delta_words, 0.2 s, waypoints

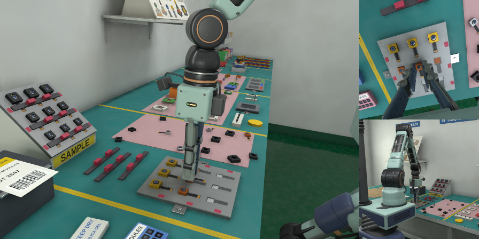R 46 294 510, -1 100 -1, 31 1 95, 16. Base. Camera 330, 3 34 94, 100 -8 0

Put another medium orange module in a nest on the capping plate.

R right 1 down 6 tipaway 0 close 6 B500500500
